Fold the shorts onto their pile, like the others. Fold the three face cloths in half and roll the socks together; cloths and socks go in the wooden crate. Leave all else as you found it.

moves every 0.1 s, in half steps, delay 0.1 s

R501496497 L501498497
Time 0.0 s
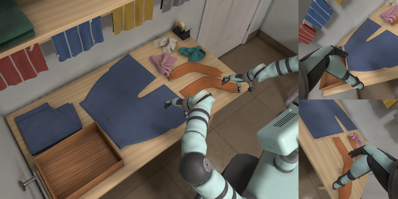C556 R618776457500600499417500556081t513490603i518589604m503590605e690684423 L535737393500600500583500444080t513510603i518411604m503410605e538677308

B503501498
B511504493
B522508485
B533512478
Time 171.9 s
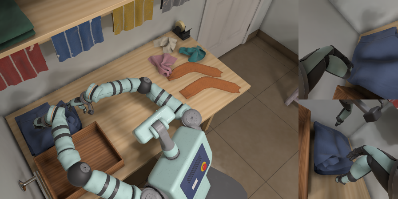C556 R413776416490599501401490513060t513503604i518576606m504575605e499764449 L376776390490600501599510493000t521459571i515457605m505463567e441737322

R510494502 L503496505499504503500t498502499m500500496
R524488508500504500500 L503498519501506506500t499502499i500501500e503504519
R537484515500506500500 L504498529503508510500
R543482518501508502500 L504498534502512512500t499501499
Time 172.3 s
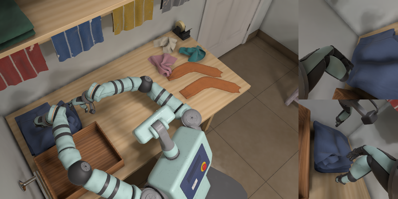C556 R416775417490599502402490515060t513503604i518576606m504575605e500763450 L376777393487599501599513490000t518462568i514459605m505463562e441737323

R548482518500508500500 L503500537502514512500i500501500
R553480520500508500500 L502504539503514514500
R556478521500510500500 L502506542504514516500
R559478521499512498500 L503504544504516516500
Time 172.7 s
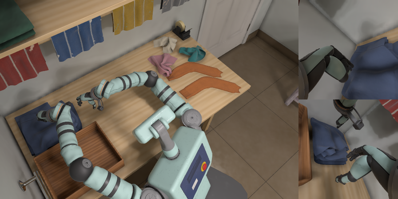C556 R427772422489599503403488521060t513503604i518576606m504575605e507761457 L376778402477597505595523480000t518463568i514460605m505463562e441738326

R562480524499512498500 L503506544504516516500
R565482525499512498500 L503510544504518516500
R567484524499512498500 L503510544506518515500
R567484524501514497500 L501514540507518514500
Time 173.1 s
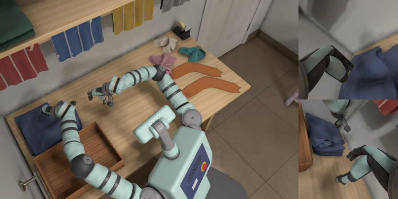C556 R441768427489599503405489530060t513503604i518576606m504575605e517756464 L375780413467594511588535469000t518463567i514460605m505463562e441741331

R567484524501516497500 L500518538506518512500
R564484523499516498500 L501520536506518512500
R561486522499514498500 L500524534506518512500e496526518
R558486520501514497500 L501526531506518511500
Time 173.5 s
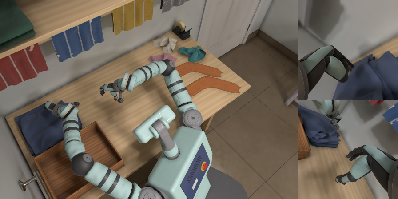C556 R455765433490599504410489541060t513503604i518576606m504575605e529751470 L375784422460589520580545459000t518463567i514460605m505463562e440745334

R555488519498512496500 L501524529506516511500
R551490516498512496500 L499522523506514508500
R546492514501510497500 L499524521506512508500
R540492511502508499500 L500520518505510509500
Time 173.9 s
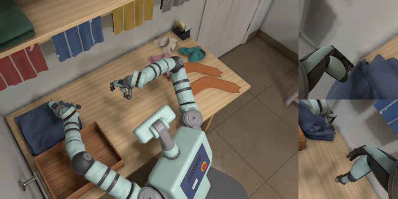C556 R467764437492600505414491550060t513503604i518576606m504575605e540748472 L374790429457586529571552452000t518463567i514460605m505463562e439750337

R529492508500508500500 L501514511503508505500
R513496502499504498500
L501498497
hold
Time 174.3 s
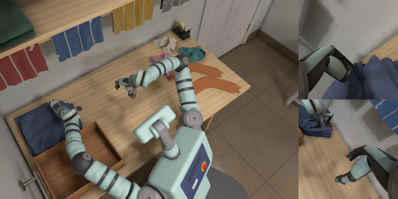C556 R471763439492600505416491553060t513503604i518576606m504575605e546747473 L374793431456584532567555450000t518463567i514460605m505463562e438753338

R501496497
hold
hold
R500496496 L501496493
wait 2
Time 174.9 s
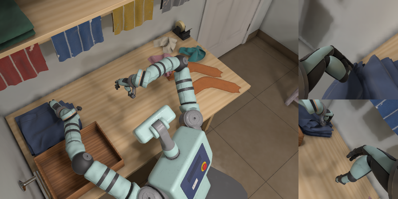C556 R471763439493600505416491553060t513503604i518576606m504575605e545747473 L374793431456584532567555450000t518463567i514460605m505463562e438753338

hold
hold
L501504497
R503496496 L502510499
L504512498
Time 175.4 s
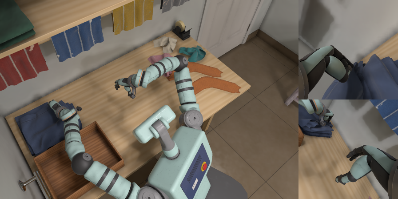C556 R471763439493600505416491553060t513503604i518576606m504575605e545747473 L374794431456584532567555450000t518463567i514460605m505463562e437754337

L505512497
L504510498
L504506498
hold
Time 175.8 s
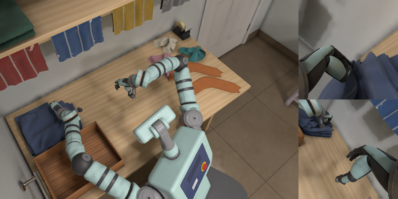C556 R471763438493600505416491553060t513503604i518576606m504575605e545747473 L374797431456584532567555450000t518463567i514460605m505463562e437756338

hold
L503498496
hold
L501498497
L501498497
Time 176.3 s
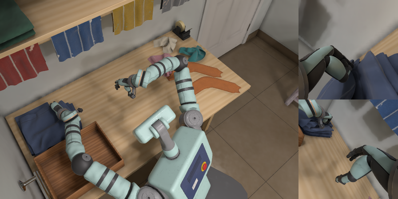C556 R471763438493600505416491553060t513503604i518576606m504575605e545747473 L374798431456584532567555450000t518463567i514460605m505463562e437756338

hold
L503498496
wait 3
L500498500
L497498504
L495498507
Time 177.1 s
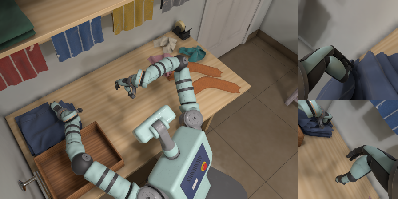C556 R471763438493600505416491553060t513503604i518576606m504575605e545747473 L374798432456584532567555450000t518463567i514460605m505463562e437756338

L495498507
L495498507
L493498508
L492498511
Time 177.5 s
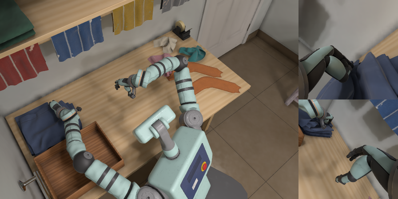C556 R471763438493600505416491553060t513503604i518576606m504575605e545747473 L372798434456584532567555450000t518463567i514460605m505463562e438758341

L492498511
L494498510
L495498507
L494498505
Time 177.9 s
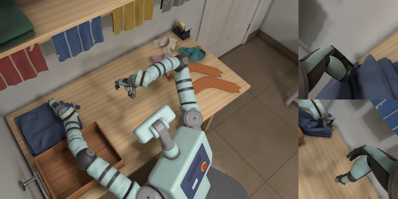C556 R471763438493600505416491553060t513503604i518576606m504575605e545747473 L370799437456584532567554450000t518463567i514460605m505463562e439762346

R501496497 L495498507
L497498506
L499498503
hold
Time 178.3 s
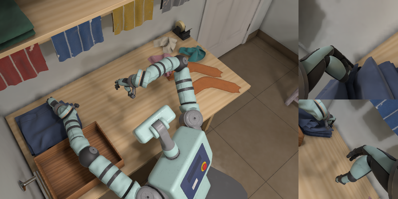C556 R471763439493600505416491553060t513503604i518576606m504575605e545747473 L368799440456584532567554450000t518463567i514460605m505463562e441765350

hold
L504496495
hold
hold
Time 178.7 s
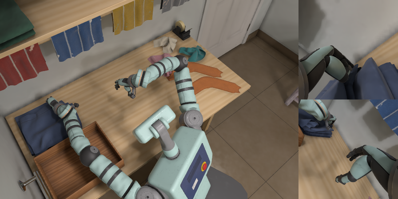C556 R471763438493600505416491553060t513503604i518576606m504575605e545747473 L367799440456584532567555450000t518463567i514460605m505463562e441766351

hold
hold
L505498493
hold
L505498493
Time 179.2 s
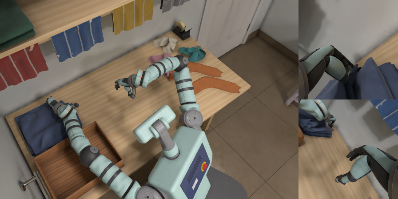C556 R471763439493600505416491553060t513503604i518576606m504575605e545747473 L367799440456584532567555450000t518463567i514460605m505463562e441766351

hold
hold
L508490489
L512484485
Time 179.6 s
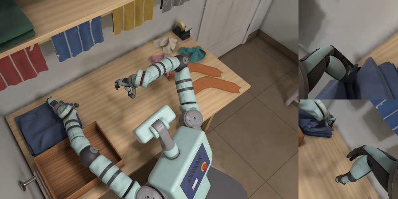C556 R471763439493600505416491553060t513503604i518576606m504575605e545747473 L368799440456584532567555450000t518463567i514460605m505463562e441766350

L515484481
L517488477e494478480
L521492475e494476476
L522496473e491482471
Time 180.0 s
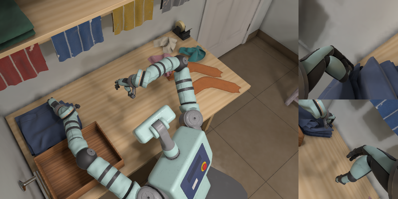C556 R471763438493600505416491553060t513503604i518576606m504575605e545747473 L370796436455584532567555450000t518463567i514460605m505463562e439760345

L521502471e490488472
L518504475
L513508482
L507514492
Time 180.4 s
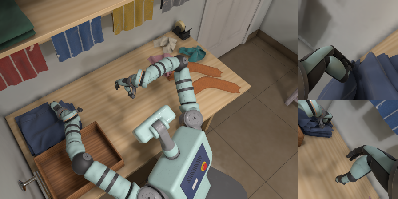C556 R471763438493600505416491553060t513503604i518576606m504575605e545747473 L374797431455584532567555450000t518463567i514460605m505463562e437755338

L503516496
L501516497
L503508496
hold
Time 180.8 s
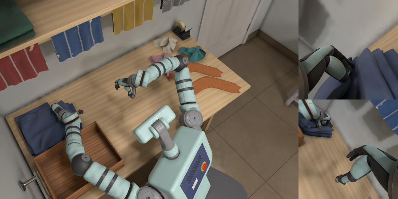C556 R471763439493600505416491553060t513503604i518576606m504575605e545747473 L374801431456584532567555450000t518463567i514460605m505463562e436757337

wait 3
L501498497
hold
L503500496
L503502496
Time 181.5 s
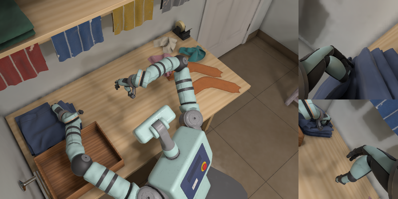C556 R471763438493600505416491553060t513503604i518576606m504575605e545747473 L374801431456584532567555450000t518463567i514459605m505463562e436757337

Li500501500
hold
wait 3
L497498504
L493500508
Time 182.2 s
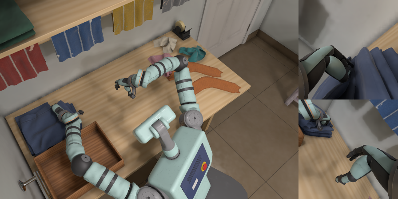C556 R471763438493600505416491553060t513503604i518576606m504575605e545747473 L375802431456584532567555450000t518463567i514460605m505463562e436758337

L493500508
L494500510
L492500511
L491500509
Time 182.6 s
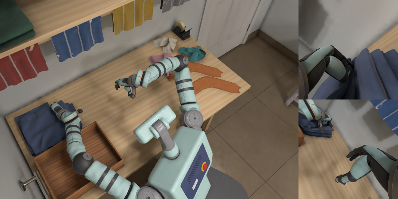C556 R471763438493600505416491553060t513503604i518576606m504575605e545747473 L373802433456584532567555450000t518463567i515462604m505463562e437759340

L491500509
L493500508i500498501
L493500508
L493500508i499497501
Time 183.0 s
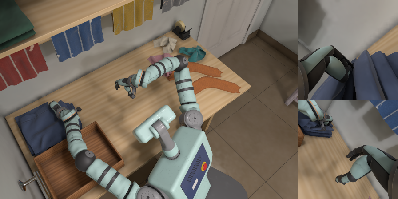C556 R471763438493600505416491553060t513503604i518576606m504575605e545747473 L371802436456584532567555450000t518463567i515462604m505463562e438762344

L494500510
L493500508i499497501
L493500508
L494498505
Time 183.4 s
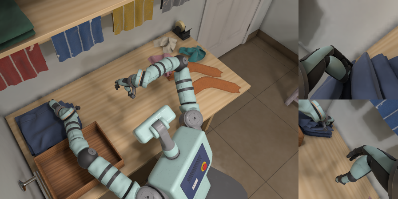C556 R471763439493600505416491553060t513503604i518576606m504575605e545747473 L369803438456584532567554450000t518463567i514459605m505463562e440765348

L499496503
Li500501500
Li500502499
hold
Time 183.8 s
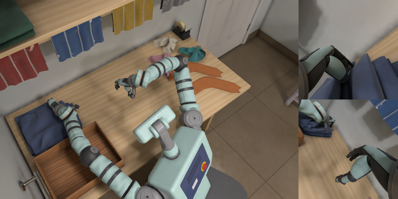C556 R471763439493600505416491553060t513503604i518576606m504575605e545747473 L367803440456584532567555450000t518463567i514459605m505463562e441768351

hold
Li500501500
L505496493i500502500
L504486491i500501500
L505476488i500499500
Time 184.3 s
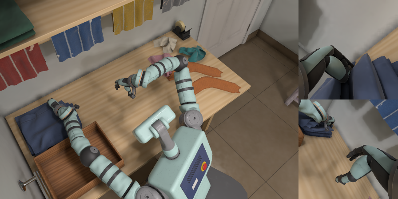C556 R471763439493600505416491553060t513503604i518576606m504575605e545747473 L367802440456584532567555450000t518463567i515461604m505463562e441768351

L506468486e502484495
L505462484e502480495
L504464487502500499500
L505472488i500499501
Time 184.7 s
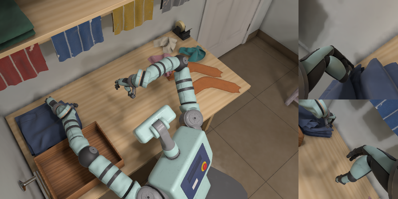C556 R471763438493600505416491553060t513503604i518576606m504575605e545746473 L367795438456584532567555450000t518463567i515462604m505463562e441763348

L504484491
hold
L504496495
hold
L503496494
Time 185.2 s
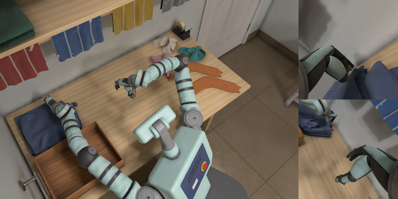C556 R471763439493600505416491553060t513503604i518576606m504575605e545746473 L367793437456584533567555450000t518463567i515461604m505463562e440760347

R499496494 L500498487500498500500i500499500 B500500498
R492496489500498500500 L495498478 B500500494
R487496484500496500500 L492498468500496500500i499500500 B501501490
R484498479500494500500 L489496456500494500500 B501501486
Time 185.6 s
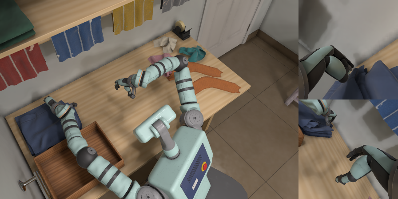C556 R471763438493600505416491553060t513503604i518576606m504575605e545746473 L367793437456584533567555450000t518463567i515460604m505463562e440760347

R480498474501492502500 L485498449500494500500 B501501483
R479496473501492502500 L483498446500492500500 B501501481
R479496473500492500500 L481498442500492500500e486490469 B501502480
R477496474500492500500 L479498443500492500500 B501502480
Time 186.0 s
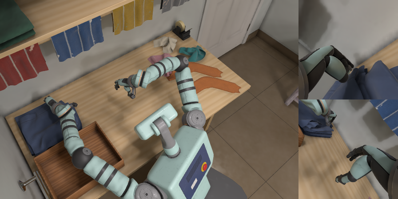C556 R471763438492600505416491553060t513503604i518576606m504575605e546746472 L367793437456584533567555451000t518463567i514460604m505463562e436757345

R477496474500492500500 L480496445500492500500 B501501481
R480496474500494500500 L482496448500492500500 B501501483
R484498479500494500500 L487498457500494500500 B501501485
R486498482501494502500 L489498465499496498500 B501501487
